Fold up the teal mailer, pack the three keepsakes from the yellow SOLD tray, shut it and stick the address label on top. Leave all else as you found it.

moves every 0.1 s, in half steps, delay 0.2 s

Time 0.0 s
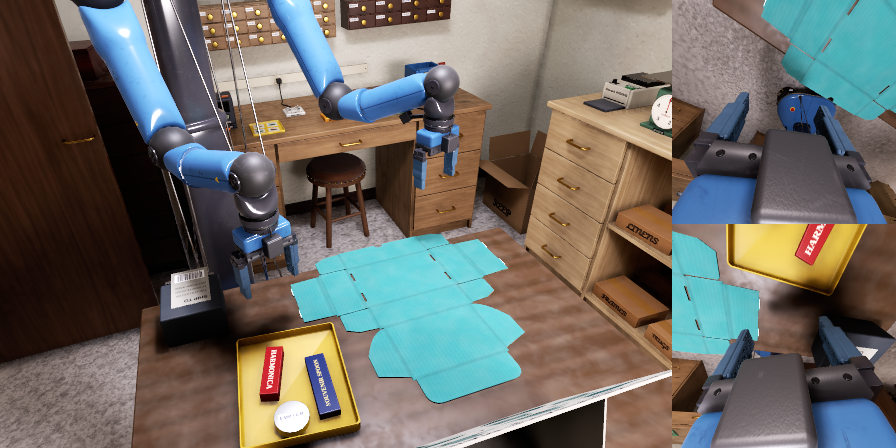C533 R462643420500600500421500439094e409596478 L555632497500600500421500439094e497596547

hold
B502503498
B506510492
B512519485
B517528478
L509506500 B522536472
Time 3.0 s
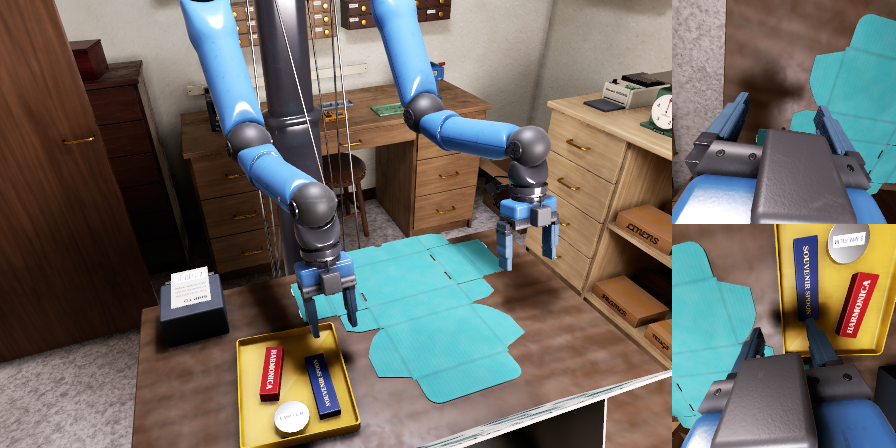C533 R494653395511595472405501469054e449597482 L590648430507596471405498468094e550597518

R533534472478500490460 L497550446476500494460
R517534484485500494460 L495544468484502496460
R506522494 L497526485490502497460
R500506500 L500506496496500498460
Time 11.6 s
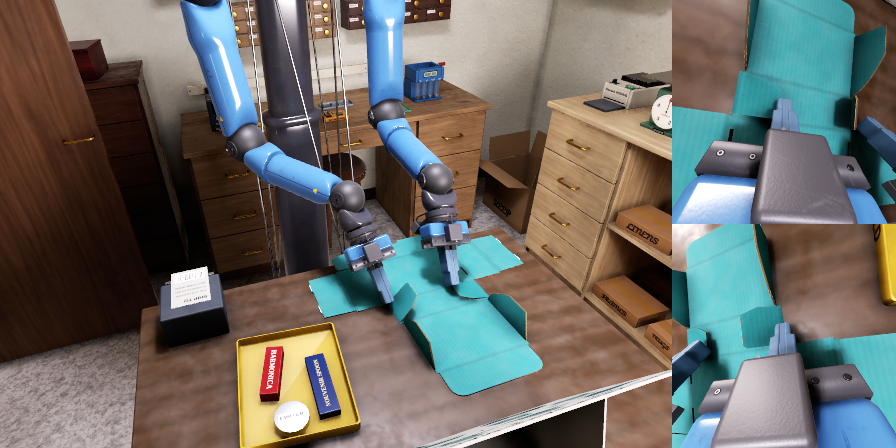C533 R521665426533574442406517469000e441608511 L556664438508574433406483470000e531609553

R426482481503500511500 L571482529510500494500
R431500485513500509500 L566500529516500500500
R428510498518500509500 L561510539520502504500
R422514510519500510500 L555514554522502505500
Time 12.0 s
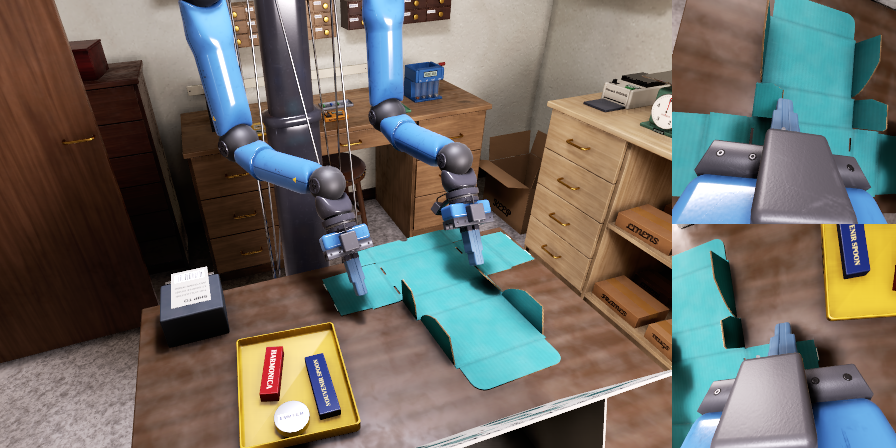C533 R505655422525578443405508469000e436609514 L571655444513578438405492469000e531609553

R417512519522498510500 L554514565522500505500
R414512524522498510500 L555512571523500503500
R414512524521500511500 L556512573525502504500
R415514523521500511500 L553514570525502504500
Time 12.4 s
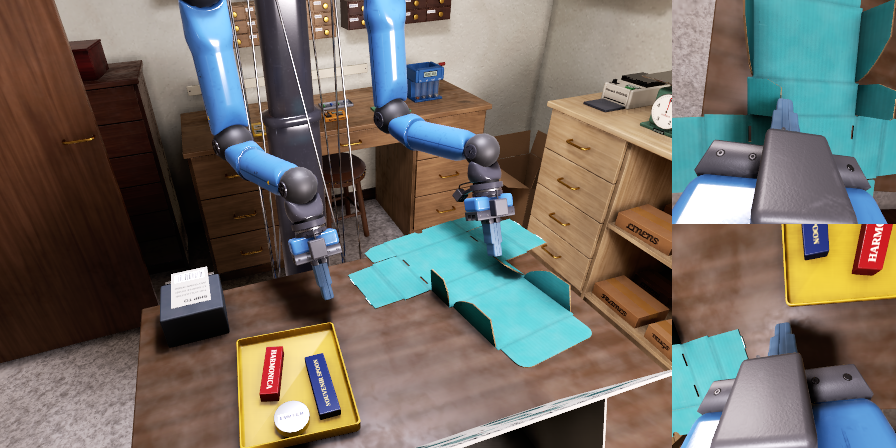C533 R487658424520588457405507469000e432609516 L584658456509587452405493469000e534609551

R430514517518500509500 L546516554520500504500
R450518512514500508500 L535518541517500502500
R473532508512500507500 L517532523515500501500
R491542504512500507500 L504542509512500502500
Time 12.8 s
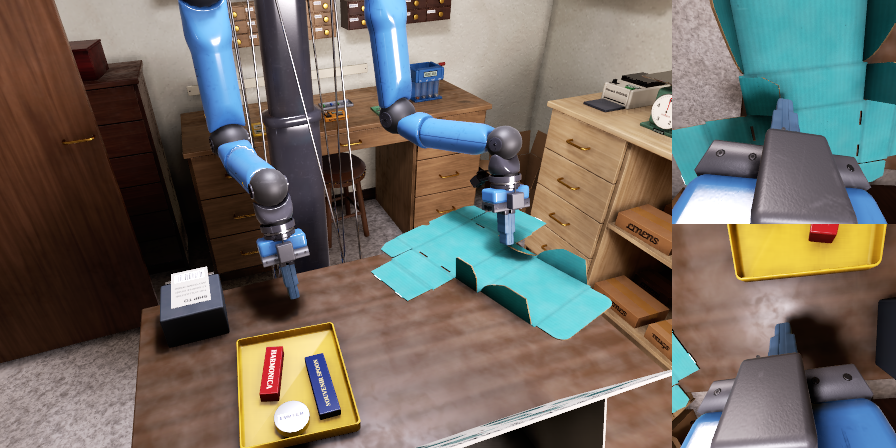C533 R471660429515594469405505469000e429609519 L594661469506594466405495469000e538608549

R499528502 L499528502
R502508501 L498508499503500499500
hold
hold
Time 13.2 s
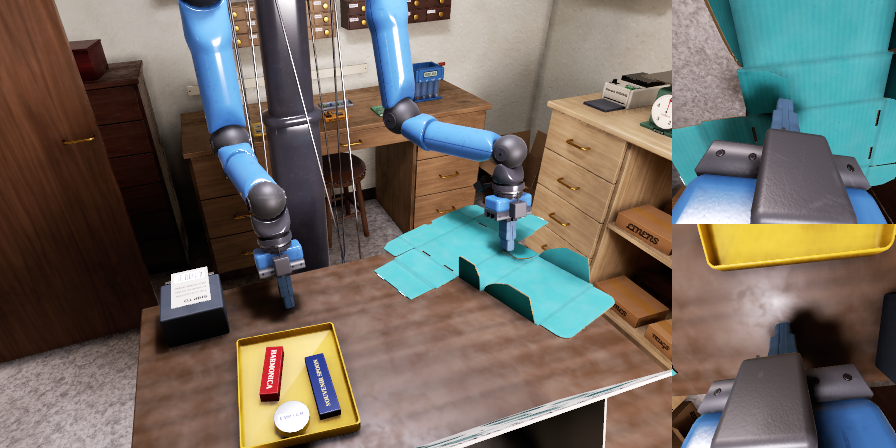C533 R468668430511597476405503469000e430609517 L596667472505596474405496469000e540608547

hold
hold
R501500498
R502500496
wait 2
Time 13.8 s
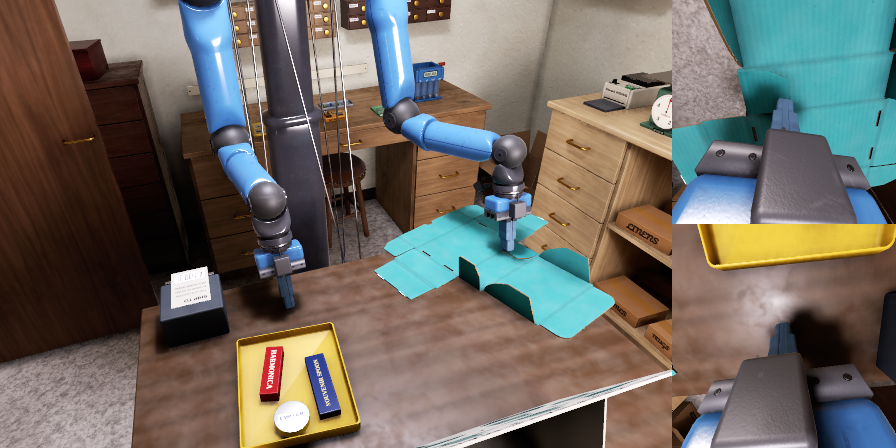C533 R468668430511597476405503469000e430609517 L596667472505597474405497469000e540608546

R500500500
hold
L497490501
L493466501
L491440500
L490428501
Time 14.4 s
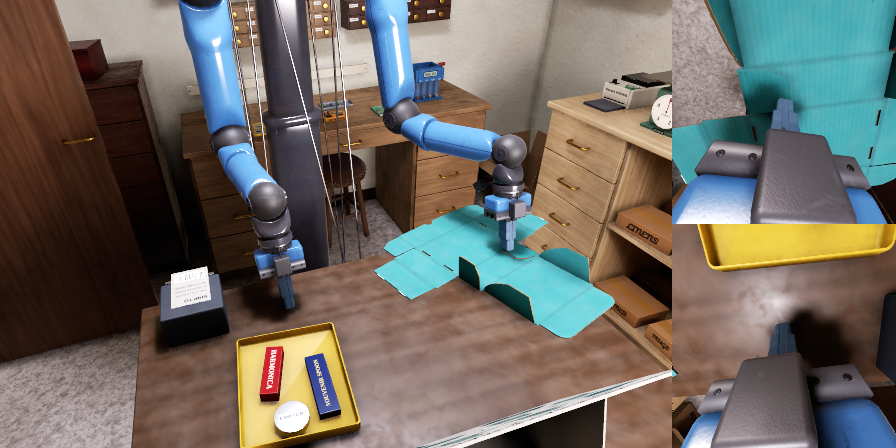C533 R468668430511597476405503469000e430609517 L596666472505597475405497469000e540608547

L499434502499496502540
L514456503497488501540
L534476505494482499540
L550492509491476500540
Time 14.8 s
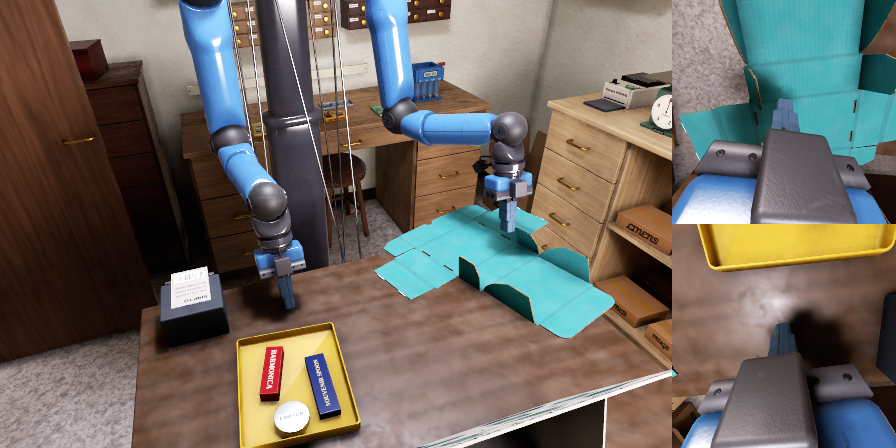C533 R468668430511597476405503469000e430609517 L594652472505596474405496468000e539608547

L560500512491472500540
L563502514491472500537
L548500512494478499500
L521500507496488498500
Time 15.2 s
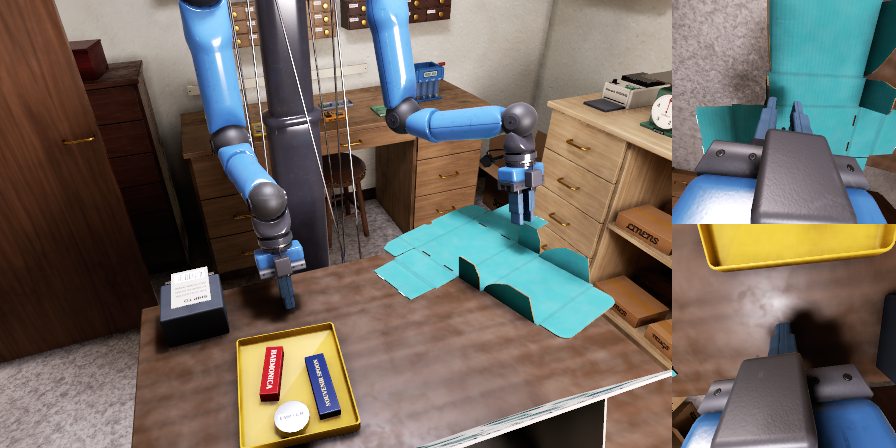C533 R468668430511597476405503469000e430609517 L603649474509595470411494454022e542608546

hold
hold
hold
hold
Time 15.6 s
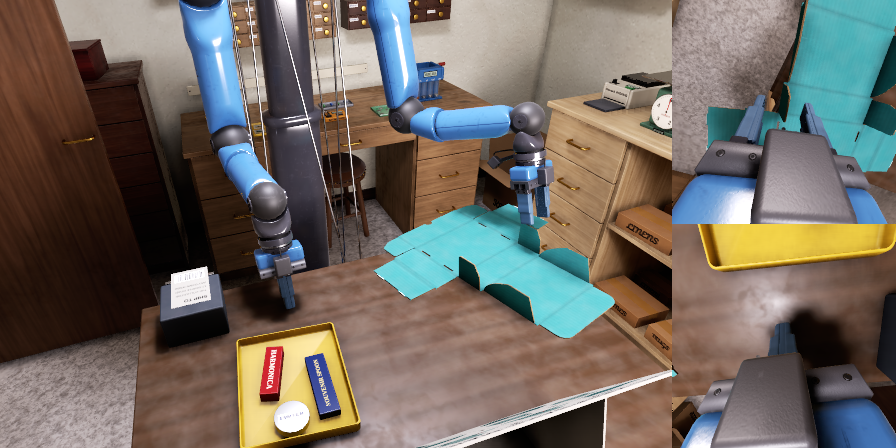C533 R468668430511597476405503469000e430609517 L611650476514594468418493443052e543607546

L498526495507502490497
L496550491514500483500
L494554494512500482500
L496546498508500486497
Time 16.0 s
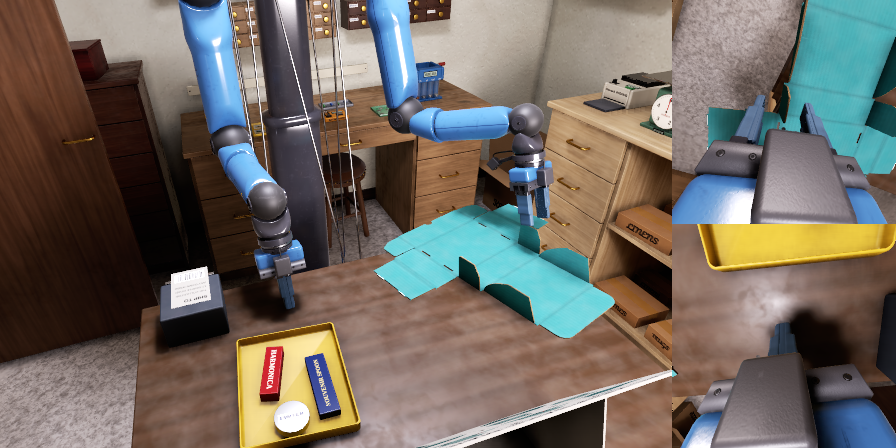C533 R468668430511597476405503469000e430609517 L611652475517594470418497443052e543608546

L500530500504500493500
L500514500501500498497
L501506503
L501502503500500500497
